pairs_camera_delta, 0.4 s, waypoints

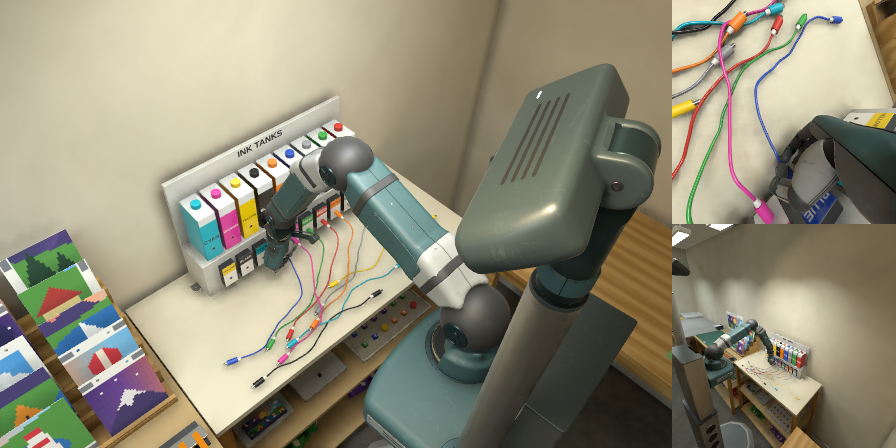R -131 90 1489, 25 8 96, -60 80 9, 0, tips 18 36 106, 19 54 108, 6 43 74. Base. Camera 1197, 1 -68 -74

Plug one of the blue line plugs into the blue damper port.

position x=+0 y=+0 z=+0 thumb thumb_x=+0 thumb_y=+5 thumb_z=-2 index index_x=+1 index_y=-7 index_z=-3 middle middle_x=+0 middle_y=+0 middle_z=-2 | base forward=+0 left=+0 turn_left=+0.0
